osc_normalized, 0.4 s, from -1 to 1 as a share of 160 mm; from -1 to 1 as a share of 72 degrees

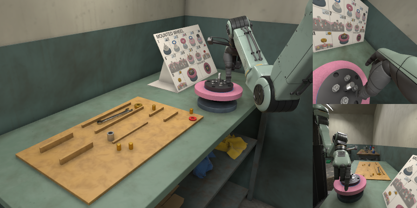R 647 -347 120, 3 -3 -100, 62 -78 4, 61, tips 16 1 148, 20 110 150, 8 53 90, -13 49 79. Base. Camera -117 556 493, 75 -52 -41, -56 -83 0

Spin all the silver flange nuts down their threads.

[-0.057, 0.059, 0.000, 0.000, 0.000, 0.000, -0.09, 0.009, 0.010, 0.005, 0.000, 0.000, 0.000, 0.000, 0.000, 0.000, 0.000, 0.000, 0.000, 0.000, 0.000, 0.000]
